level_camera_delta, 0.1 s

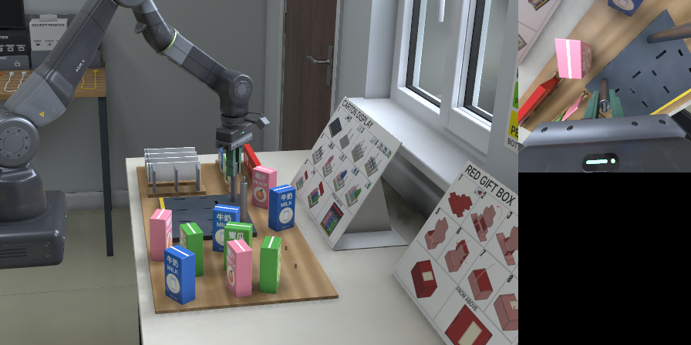R -52 662 1781, 0 100 0, -46 0 -89, 17. Base. Camera 1575, 1 35 94, 100 -2 0

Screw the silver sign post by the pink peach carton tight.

R501501499499561499492 B500500500
